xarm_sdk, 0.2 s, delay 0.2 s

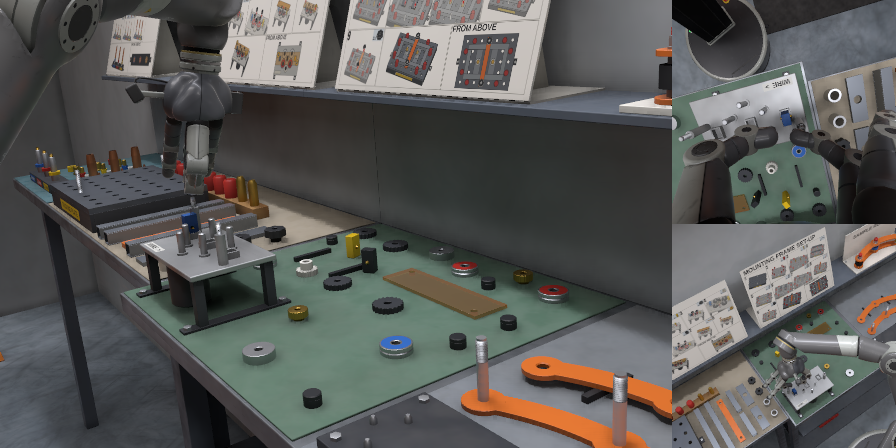R 592 92 153, -17 12 -98, 62 78 -1, 14, tips 0 -20 158, 30 119 162, 0 17 160, -30 125 157. Base. Camera -133 -751 388, 76 60 -27, 60 -80 -9
arm.set_servo_cartesian([592.1, 91.9, 153.1, -179.5, -11.9, 141.3])
arm.set_gripper_position(76)
arm.move_thumb(0.0, -19.5, 158.2)
arm.move_index(30.3, 119.0, 161.9)
arm.move_middle(0.0, 17.4, 160.4)
arm.move_ring(-30.3, 124.7, 157.1)
base.move(0.0, 0.0, 0.0)

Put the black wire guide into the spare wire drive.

arm.set_servo_cartesian([600.9, 77.1, 152.4, -179.5, -14.7, 124.3])
arm.set_gripper_position(78)
arm.move_thumb(0.0, -19.4, 158.3)
arm.move_index(30.3, 121.3, 159.6)
arm.move_middle(0.0, 18.1, 160.3)
arm.move_ring(-30.3, 124.6, 157.2)
base.move(-0.1, 0.1, 0.0)
